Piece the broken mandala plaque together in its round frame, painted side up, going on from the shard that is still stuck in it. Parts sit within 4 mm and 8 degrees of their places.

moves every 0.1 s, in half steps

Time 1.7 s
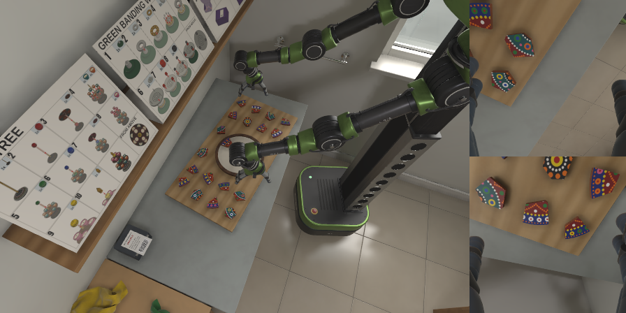C559 R527792528500600500400500504126t500425646i512574647m488574647e591707519 L522792394500600500600500496126t500575645i512426647m488426647e586706397

R504496499 L506496501
R502498502502502502500 L502496500500498502500
R497498506503508506500 L496494498499494506500
R488498513510516513500 L485488494498484512500
R477496521515528522500 L473482492497472520500
R468488530522542533500 L461470489498460530500
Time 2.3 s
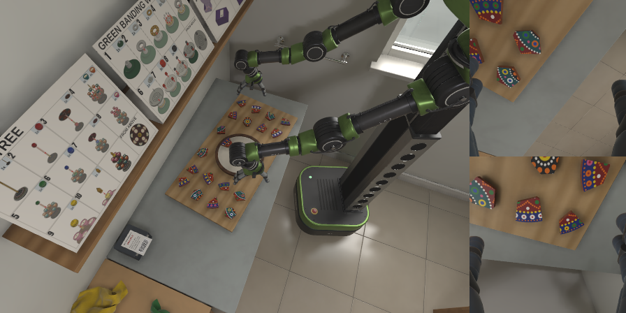C559 R525792530494600505401493512126t500425646i512574647m488574647e593709519 L519791393494600499600506504126t500575645i512426647m488426647e587708396

R463482539525558544500 L456458484499448536500
R466470542524568549500 L456444482501440540500
R474460543519574553500 L460434481505434539500
R487448539513576552500 L472426482509434538500
R500442534507578551500 L484418484511434536500
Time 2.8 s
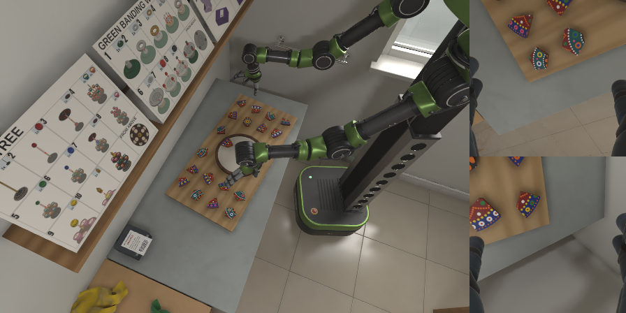C559 R517786539468590530427457553126t500425646i512574647m488574647e607722518 L509779389469595491583531546126t500575645i512426647m488426647e598718394

R513434528502580549500 L498414488516436532500
R523428523496580548500 L509408491520438531500
R536422515488580549500 L523404495525440527500
R547420508482578548500 L534400500529442526500
R559416498474576547500 L548398504533446522500
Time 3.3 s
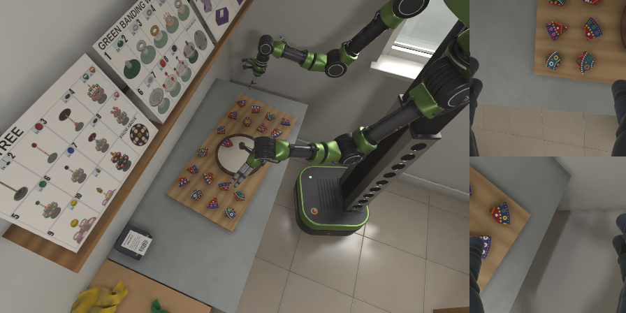C559 R521770544462579548489445583126t500425646i512574647m488574647e625732517 L510759387454588486544536582126t500575645i512426647m488426647e611727392

R566412490468574546500 L559394510536448521500
R573408479462572545500 L572392517538452519500
R578404472456568547500 L582392523540456517500
R577408466454558542500 L585400525539464513500
R569418465457548537500 L581414527535472511500
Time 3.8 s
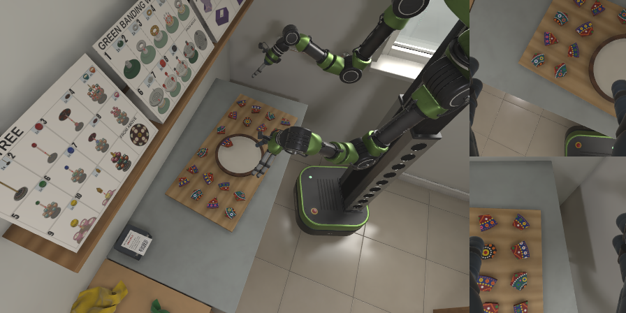C559 R537750540460580544549478584126t500425646i512574647m488574647e644739514 L525736391446583492507514599126t500575645i512426647m488426647e625734393

R552438471466534526500 L564434522527480508500
R535458478478522517500 L546456518520488505500
R520476488487512510500 L525476511512494502500
L511490506
R504496499
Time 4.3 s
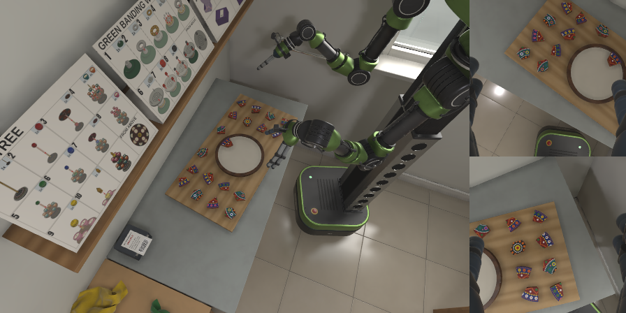C559 R544741536456582537564500577126t500425646i512574647m488574647e652740512 L534726395443582498497500600126t500575645i512426647m488426647e631736393

hold
hold
hold
hold
hold
R504498501 L504498499
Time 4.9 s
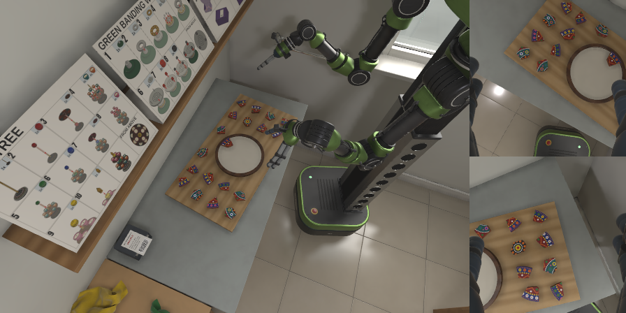C559 R544741535456582537564500577126t500425646i512574647m488574647e652740512 L534726395443582498497500600126t500575645i512426647m488426647e631736393

hold
hold
hold
hold
R502506500e496508501 L502506500e500508500
R502520500e496520501 L502520500e498520500
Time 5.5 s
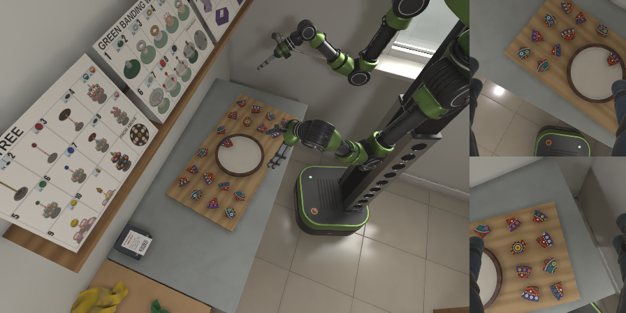C559 R545741535456582537564500577126t500425646i512574647m488574647e652740512 L534727395443582498497500600126t500575645i512426647m488426647e631736393

R502536500e498538500 L502536500e500538500
R502550500e500548500 L502550500e502548500
R502564500e504552499 L502562500e508554503
R502560500e504552499 L502560500e506554501
R504554501e500552500 L504554501e504552501
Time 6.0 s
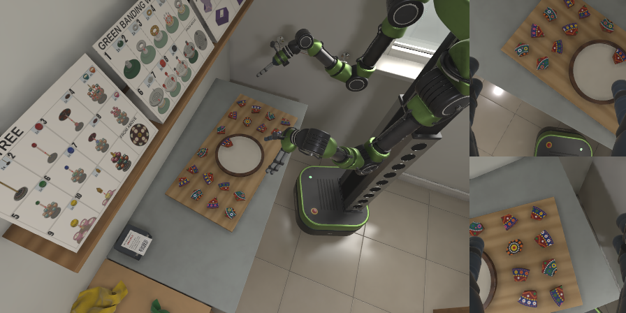C559 R544753536456582537564500577126t500425646i512574647m488574647e653750512 L534739395443582498497500600126t500575645i512426647m488426647e632746393

R504548501e498552500 L504548501e500552500
R504548501e496552501 L504548501e498552500
R502552500e498552500 L502552500e500552500
R502550500e496552499 L502550500e498552500
R502550500e496552499 L502550500e498552500
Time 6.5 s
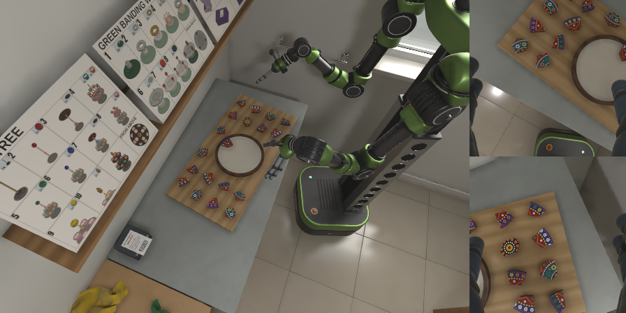C559 R545765536456582537564500577126t500425646i512574647m488574647e653761512 L534750395443582498497500600126t500575645i512426647m488426647e632758393

R502550500e496552501 L502548500e498552500
R502550500e498552500 L502550500e500552500
R502546500e496550501 L502546500e498550500
R502536500e490548503 L502536500e492548499
R502520500e492532503 L502520500e492530499
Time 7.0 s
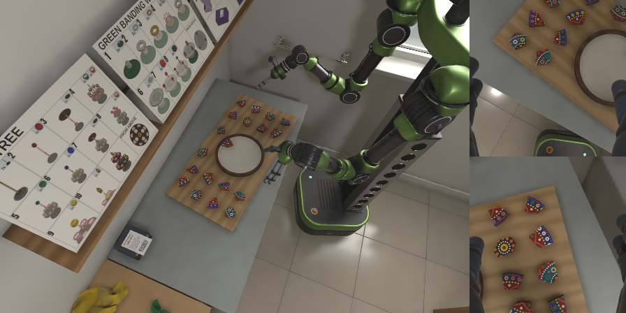C559 R545775536456582537564500577126t500425646i512574647m488574647e653772512 L534760395443582498497500600126t500575645i512426647m488426647e632769393

hold
hold
hold
hold
hold
hold
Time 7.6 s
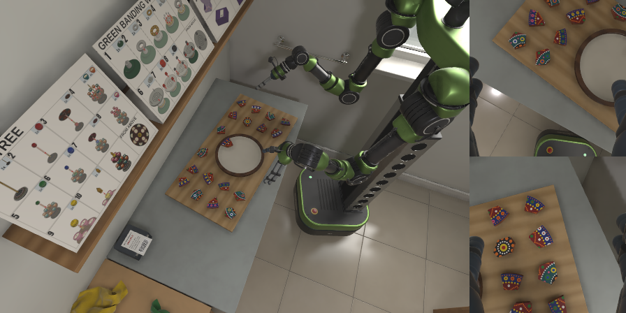C559 R545775536456582537564500577126t500425646i512574647m488574647e652774512 L534760395443582498497500600126t500575645i512426647m488426647e631771393

B502503501
B506510503
B512518505
R499498492 L499502492 B517526507
B522534510
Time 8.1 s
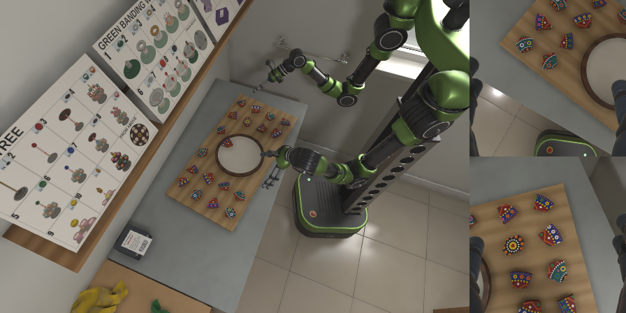C559 R541775530455582536564501577126t500425646i512574647m488574647e647774505 L532760390443582497496500600126t500575645i512426647m488426647e627770386

B526541512
B529547514
B532552515
B535556516
B536558517
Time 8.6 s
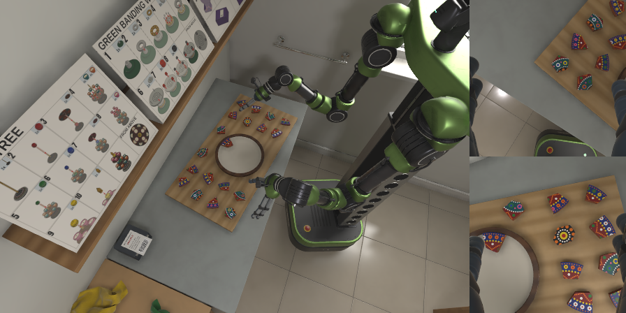C559 R519775496454582534559500581126t500425646i512574647m488574647e628774479 L518760355443582494490500600126t500575645i512426647m488426647e614771359

B537560518
B538561518
B537560518
B536557517
B534554516
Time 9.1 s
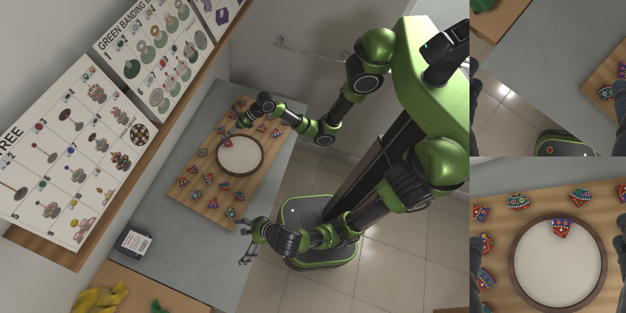C559 R496775453452582531554500584126t500425646i512574647m488574647e606774445 L504761313444582491484500599126t500575645i512426647m488426647e600771324

B531550514
B527544513
B524538511
B520531509
B515523507
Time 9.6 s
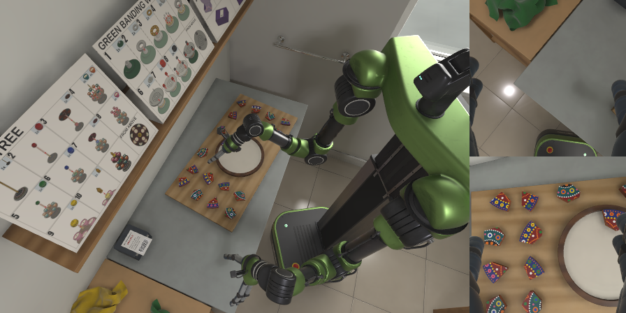C559 R483775425450582529550500586126t500425646i512574647m488574647e592774419 L497761285444582489480500598126t500575645i512426647m488426647e592771298

B509514505
B504507502
hold
hold
hold
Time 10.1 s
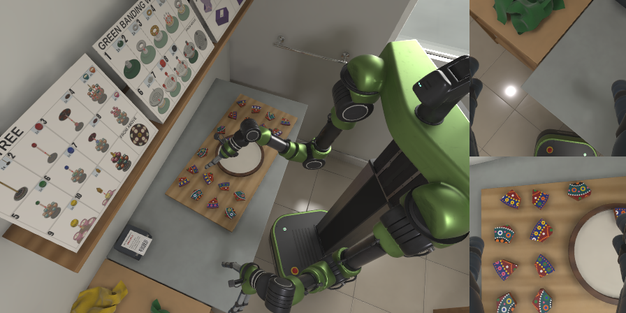C559 R480775419450582528549500587126t500425646i512574647m488574647e590774415 L495760279444582488479500598126t500575645i512426647m488426647e590771294

hold
hold
hold
hold
hold
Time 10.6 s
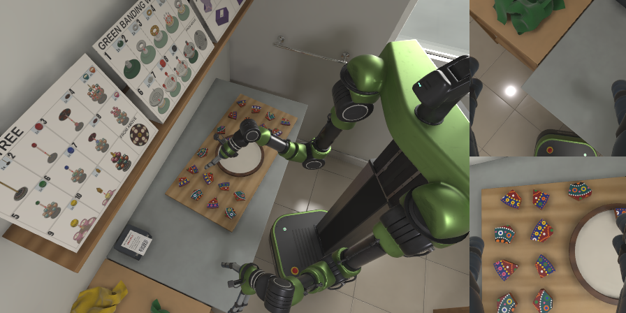C559 R479775418450582528549500587126t500425646i512574647m488574647e590774415 L495761278444582488479500598126t500575645i512426647m488426647e590771294

hold
hold
hold
R507498507
R514498518
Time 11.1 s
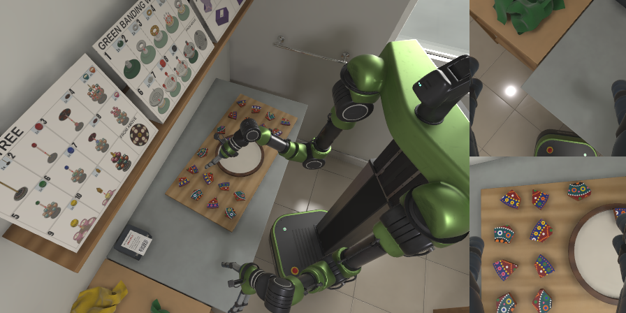C559 R480775419450582528549500587126t500425646i512574647m488574647e590774415 L495761278444582488479500598126t500575645i512426647m488426647e590771294

R525498538
R537498557
R552500581
R562500597
R560498595
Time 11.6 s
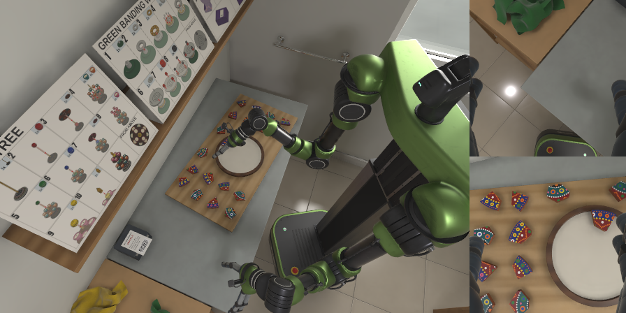C559 R488775432450582528549500587126t500425646i512574647m488574647e596775416 L495761278444582488479500598126t500575645i512426647m488426647e590771294

R552498579
R537498555
R526500536
R514498518
hold
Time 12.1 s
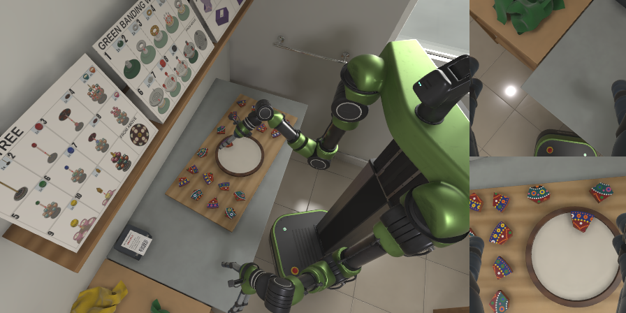C559 R495775444450582528549500587126t500425646i512574647m488574647e599775415 L495761278444582488479500598126t500575645i512426647m488426647e590771294

R504498502
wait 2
R507500509
R513500522
R527500544500504500500
R540498566500506500500
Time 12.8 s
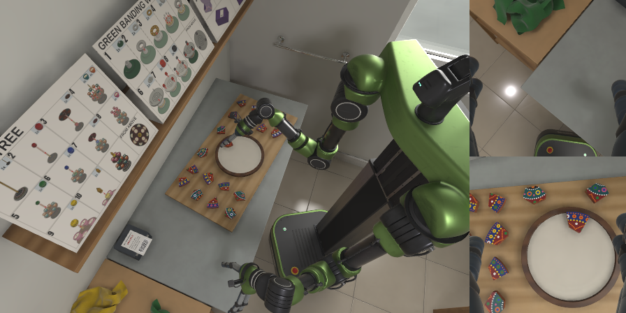C559 R497775448450582528550500587126t500425646i512574647m488574647e599775415 L495761278444582488479500598126t500575645i512426647m488426647e590771294

R556498594500510500500
R570498616500512500500
R578500629500514500500
R581500634502514500500
R581500636502516498500
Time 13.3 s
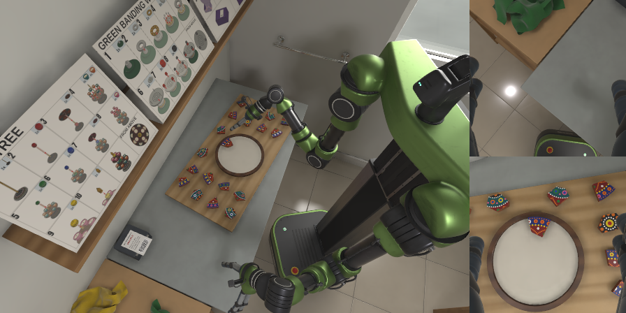C559 R511775472452582532557501582126t500425646i512574647m488574647e599775417 L495761278444582488479500598126t500575645i512426647m488426647e590771294

R581500636502516498500
R579498635500516498500
R579498635500514498500
R579498635500514500500
R580498631502514500500
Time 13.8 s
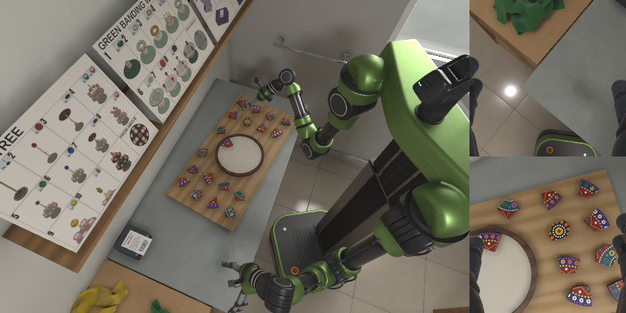C559 R527775503456582537565501576126t500425646i512574647m488574647e594774429 L495761278444582488479500598126t500575645i512426647m488426647e590771294

R572500616502514498500
R558498594502512498500
R542498566500508498500
R527498542
R516498520
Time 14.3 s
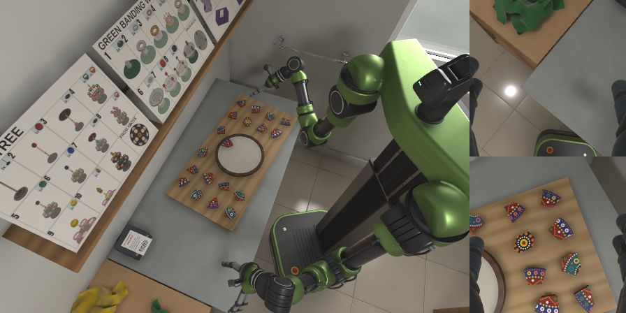C559 R538775523459582540570500571126t500425646i512574647m488574647e594771440 L495760279444582488479500598126t500575645i512426647m488426647e590771294

R507498507502502500500
hold
hold
hold
hold
hold
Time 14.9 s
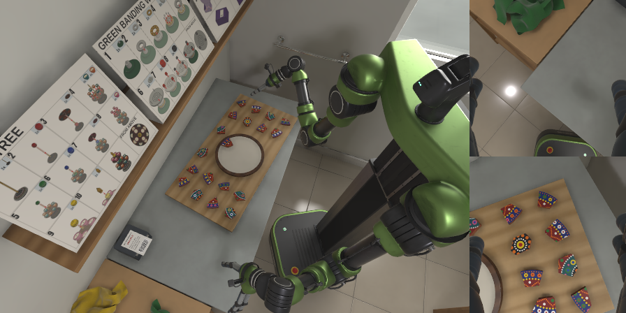C559 R539775524459582541571500570126t500425646i512574647m488574647e594771441 L495761279444582488479500598126t500575645i512426647m488426647e590771294

R501498496
hold
hold
hold
hold
R502508500494506499500t500508500i500492500m500492500
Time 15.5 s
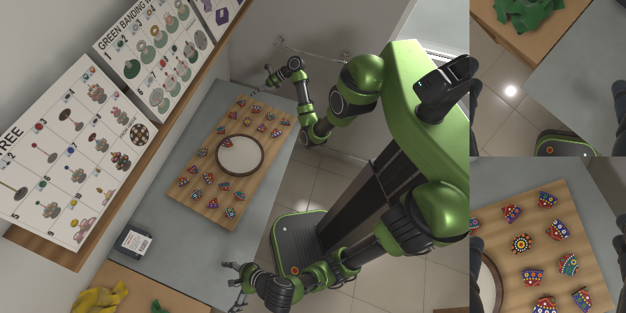C559 R539775523460582541571500570126t500425646i512573647m488573647e594771440 L495761279444582488479500598126t500575645i512426647m488426647e590771294

R501522504488512498500t500512500i500488500m500488500
R496546512476524499500t500511500i500489500m500489500
R494570517466538498500t500510499i500490499m500490499
R491600525452556494500t500511500i500489500m500489500
R488624531445572491500t500511500i500489500m500489500
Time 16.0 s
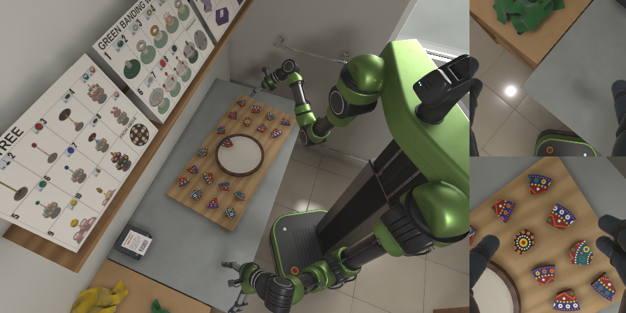C559 R538789527472591529587512548094t500444646i512555647m488555647e593771441 L495761278444582488479500598126t500575645i512426647m488426647e590771294

R485640534444582485500t500512500i500488500m500488500
R485646534446586481500t500511500i500489500m500489500
R488636531456578478500t500502500i500498500m500498500
R491616525468566480500t500513499i500490500m500490500
R494584517480546483500t500501500i500499500m500499500
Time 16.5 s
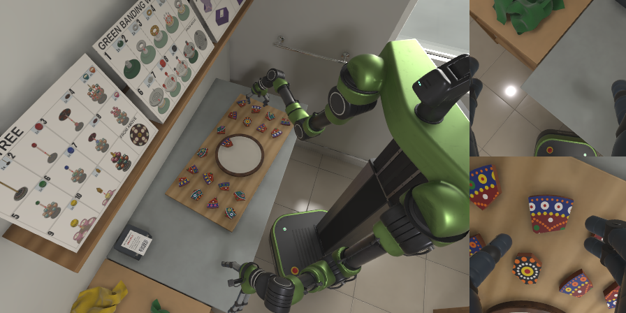C559 R535819533497600503599504489067t500458646i512542647m488542647e587768449 L495761279444582488479500598126t500575645i512426647m488426647e590771294

R499554510487530488500t500513499i500490499m500490499
R499526504495516495500t500499500i500499500m500499500
hold
Ri500503500m500503500
Ri500502500m500502500
hold
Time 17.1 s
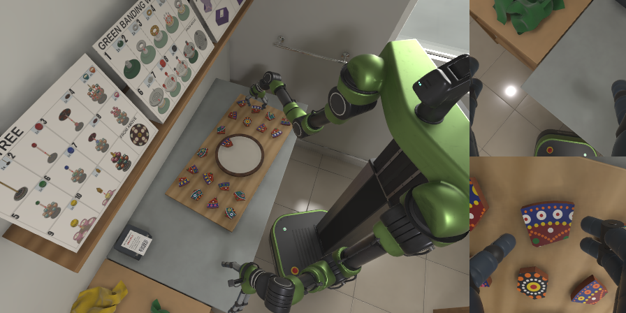C559 R534824534500600500598500479064t500459645i512540647m488540647e585766451 L495761279444582488479500598126t500575645i512426647m488426647e590771294

R502500500t500504500i500496500m500496500
R504512501t500505500i500495500m500495500
R504522501t500505500i500495500m500495500
R504526501t500505500i500495500m500495500
R502522498t500505500i500495500m500495500
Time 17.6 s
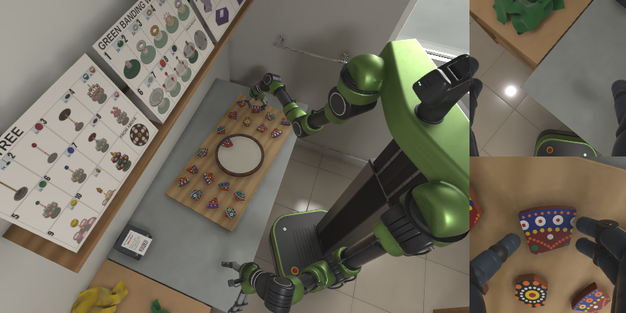C559 R535828534500600500598500479053t500465645i512535647m488535647e585766451 L495761279444582488479500598126t500575645i512426647m488426647e590771294

R502512498t500505500i500495500m500495500
R502506498t500505500i500495500m500495500
Rt500505500i500495500m500495500
Rt500505500i500495500m500495500
Rt500505500i500495500m500495500
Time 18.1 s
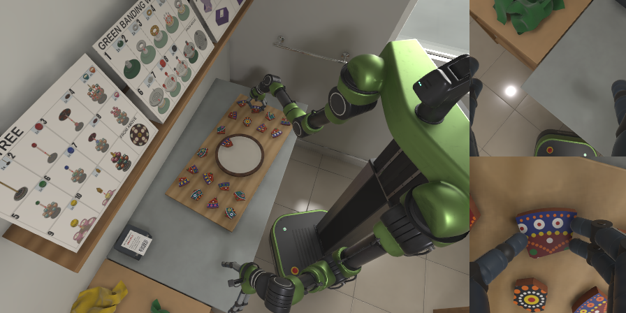C559 R535829534500600500598500479040t500472646i512530647m488528647e585766451 L495760279444582488479500598126t500575645i512426647m488426647e590771294

Rt500505500i500494500m500495500
Rt500505500m500495500
R500500498500500500500t500505500i500499500m500495500
Rt500503499i500497499m500497499
Rt500506498i500494498m500495498
Rt500509497i500491498m500492498
Rm500492498
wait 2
R502494498
R502484498
